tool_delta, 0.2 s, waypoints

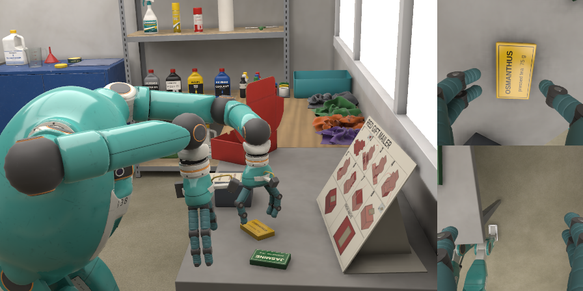R -44 510 968, 11 99 -2, -13 0 -99, 126, tips 0 -75 145, 12 74 147, -12 74 147. L 80 614 1298, 0 100 -1, -87 -1 -49, 72, tips 0 45 146, 12 -44 147, -12 -44 146. Base. Camera 1463, -1 30 95, 100 4 0

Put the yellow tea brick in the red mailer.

R500500500499501500500t500501500i500500500m500500500 L500500528500500499501t500501500i500500500m500500500 B500500500
